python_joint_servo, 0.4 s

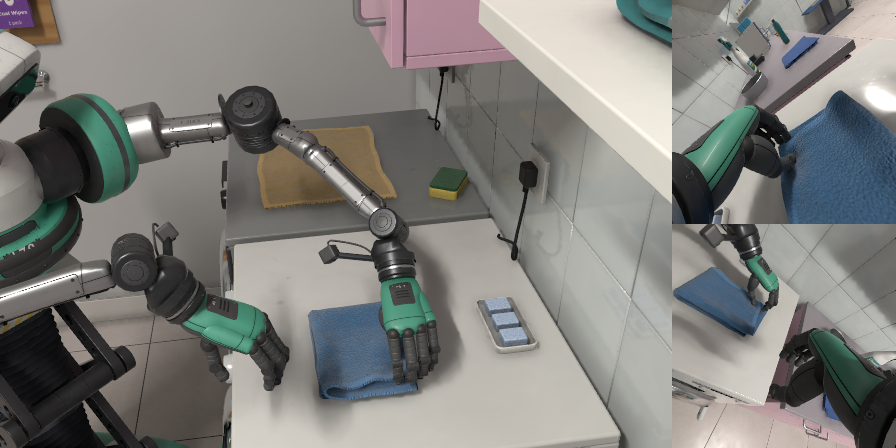R joints 108 23 -88 81 -95 61 -161, 604 36 146, 1 0 -100, 74 67 1, 44, tips 15 17 124, 21 76 125, 4 76 126, -13 77 122, -28 79 109. L joints -67 137 52 61 162 -35 -66, 698 257 29, 17 -16 -97, -70 68 -23, 24, tips 15 -27 124, 21 -65 125, 4 -66 125, -13 -65 122, -28 -68 109. Torso joints 198. Camera 1142 -403 786, -55 65 -53, 78 62 -5
right.servo_j([1.887, 0.398, -1.528, 1.410, -1.665, 1.061, -2.816])
right.gripper.move(0.044)
right.move_thumb(0.015, 0.017, 0.124)
right.move_index(0.021, 0.076, 0.125)
right.move_middle(0.004, 0.076, 0.126)
right.move_ring(-0.013, 0.077, 0.122)
right.move_little(-0.028, 0.079, 0.109)
left.servo_j([-1.163, 2.398, 0.905, 1.062, 2.828, -0.602, -1.145])
left.gripper.move(0.024)
left.move_thumb(0.015, -0.027, 0.124)
left.move_index(0.021, -0.065, 0.125)
left.move_middle(0.004, -0.066, 0.125)
left.move_ring(-0.013, -0.065, 0.122)
left.move_little(-0.028, -0.068, 0.109)
torso.move(0.198)

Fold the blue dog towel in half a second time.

right.servo_j([1.890, 0.397, -1.527, 1.409, -1.664, 1.063, -2.816])
right.move_thumb(0.015, 0.016, 0.124)
right.move_index(0.021, 0.076, 0.126)
right.move_little(-0.027, 0.079, 0.109)
left.servo_j([-1.154, 2.379, 0.896, 1.083, 2.833, -0.597, -1.155])
left.gripper.move(0.011)
left.move_thumb(0.015, -0.031, 0.124)
left.move_index(0.021, -0.057, 0.126)
left.move_middle(0.004, -0.058, 0.125)
left.move_ring(-0.013, -0.057, 0.122)
left.move_little(-0.028, -0.059, 0.109)
torso.move(0.197)
